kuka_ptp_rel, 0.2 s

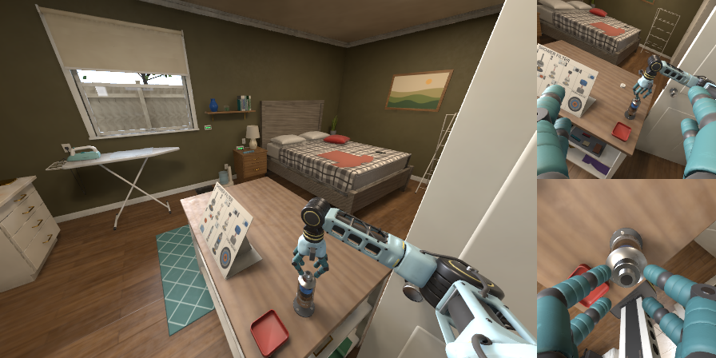R joints 40 62 -37 105 71 -102 158, 454 -338 1005, 0 0 -100, -60 -80 0, 29, tips 19 -22 131, 19 24 130, -19 24 130, -19 -24 130. L joints 40 48 17 128 -70 85 -76, 379 182 1381, 41 -87 -27, -83 -48 28, 112, tips 19 66 131, 19 -66 131, -19 -66 131, -19 66 131. Torso joints 783. Base. Camera 137 -40 1517, 82 -39 -42, -43 -90 0

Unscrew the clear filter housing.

R: PTP_REL {A1 -1.28, A2 0.04, A3 -0.23, A4 -0.35, A5 -0.59, A6 1.64, A7 -0.14}
R: GRIP(23.5)
R: SET_index({index_x 0.0, index_y -1.8, index_z -0.2})
R: SET_middle({middle_x 0.0, middle_y -1.8, middle_z -0.2})
R: SET_ring({ring_x 0.0, ring_y 1.8, ring_z -0.2})
